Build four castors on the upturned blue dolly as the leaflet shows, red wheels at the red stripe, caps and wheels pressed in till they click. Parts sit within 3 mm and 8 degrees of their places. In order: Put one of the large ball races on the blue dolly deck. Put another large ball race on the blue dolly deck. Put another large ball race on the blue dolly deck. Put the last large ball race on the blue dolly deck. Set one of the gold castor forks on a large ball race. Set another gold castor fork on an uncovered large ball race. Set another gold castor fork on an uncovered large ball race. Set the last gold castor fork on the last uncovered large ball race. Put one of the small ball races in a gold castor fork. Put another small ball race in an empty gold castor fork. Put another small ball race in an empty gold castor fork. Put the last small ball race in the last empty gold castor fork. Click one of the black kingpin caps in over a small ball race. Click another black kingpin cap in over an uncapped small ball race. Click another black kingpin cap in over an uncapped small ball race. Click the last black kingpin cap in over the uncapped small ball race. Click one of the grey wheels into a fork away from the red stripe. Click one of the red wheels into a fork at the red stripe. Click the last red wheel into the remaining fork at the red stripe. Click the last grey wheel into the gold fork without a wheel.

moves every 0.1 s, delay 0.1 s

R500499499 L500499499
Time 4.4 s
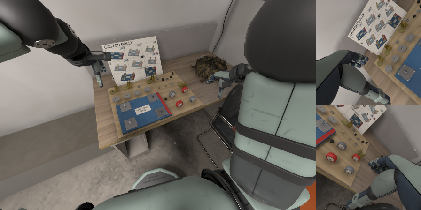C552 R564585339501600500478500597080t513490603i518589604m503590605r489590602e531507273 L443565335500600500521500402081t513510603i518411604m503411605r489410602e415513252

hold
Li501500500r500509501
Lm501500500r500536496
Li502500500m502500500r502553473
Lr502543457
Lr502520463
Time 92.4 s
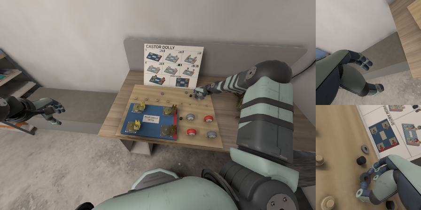C552 R570644379500600501461499592011t514522591i515555591m505536556r492534550e576546308 L405585301500600501538501408045t512490605i519432605m505432606r492466555e383534221

R472480481500489500500
R463480476500484500500m500501498r500501498
R459481473500480500500e491480491
R458481472499478500500
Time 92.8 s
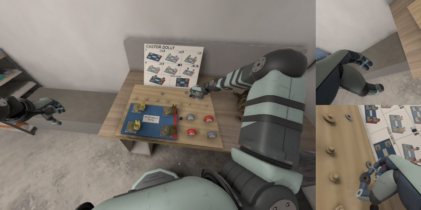C552 R560636373500600501448499585011t514522591i515555591m505537554r492534548e572537305 L405585301500600501538501408045t512490605i519432605m505432606r492466555e383534221

R457482472499477501500
R458482473499476501500r500501499
R458482473499476500500
R458483473500477500500
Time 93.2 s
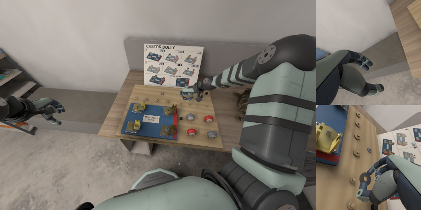C552 R539627360500600500419500559011t514522591i515555591m505538553r492535547e565527301 L405585301500600501538501408045t512490605i519432605m505432606r492466555e383534221

R458485472500479501500
R461490473499482500500
R464496477499485500500
R476505484499489500500
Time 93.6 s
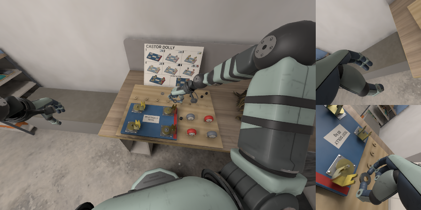C552 R523622350500600500407500536011t514522591i515555591m505538553r492536546e559523299 L405585301500600501538501408045t512490605i519432605m505432606r492466555e383534221

R488511491500494500500
R496508496500497501500
hold
hold
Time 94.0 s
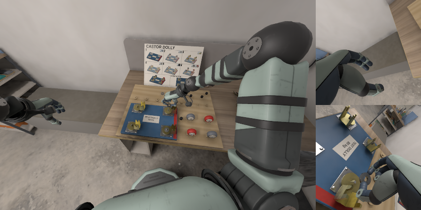C552 R516625345500600499403500525011t514522591i515555591m505538553r492536546e555525300 L405585301500600501538501408045t512490605i519432605m505432606r492466555e383534221

hold
hold
R500500500
R500503500500501500500
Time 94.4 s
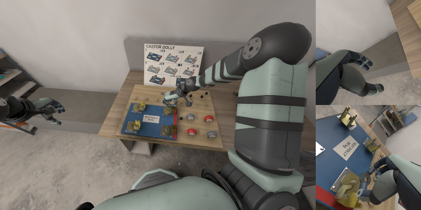C552 R516625345500600499403500524011t514522591i515555591m505538553r492536546e555525300 L405585301500600501538501408045t512490605i519432605m505432606r492466555e383534221

R499508500499501499500
R499512500499501499500
R500514500
R501515499
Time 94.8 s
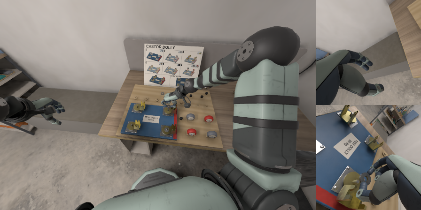C552 R515629346501600498403501526011t514522591i515555591m505538553r492536546e554527302 L405585301500600501538501408045t512490605i519432605m505432606r492466555e383534221

R501515499
R500514499
R500513499
R500510499
